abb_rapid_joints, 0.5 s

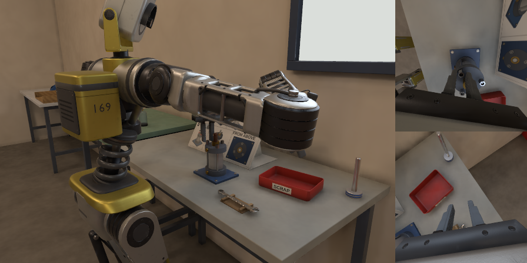R joints -12 82 13 135 -117 87 68, 362 -375 199, 37 -18 -91, -44 -90 0, 32. L joints 70 17 -75 103 -107 102 150, 385 12 150, 0 0 -100, 93 -37 0, 20. Torso joints 465. Base. Camera -364 -765 473, 64 72 -26, 74 -67 -2
T_ROB_R: MoveAbsJ [-11.6,82.1,13.0,134.7,-116.9,87.4,68.0], vmax, fine, tool0;
T_ROB_R: g_MoveTo 32.4;
T_ROB_L: MoveAbsJ [70.0,16.6,-75.4,102.7,-107.3,102.2,150.3], vmax, fine, tool0;
T_ROB_L: g_MoveTo 20.2;
Set_torso [465.0];
Set_base [0.0,0.0,0.0];

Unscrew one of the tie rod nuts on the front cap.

T_ROB_R: MoveAbsJ [-11.7,82.1,12.9,134.7,-117.1,87.3,68.1], vmax, fine, tool0;
T_ROB_L: MoveAbsJ [76.6,17.9,-82.2,102.9,-101.8,96.4,88.8], vmax, fine, tool0;
Set_torso [466.1];
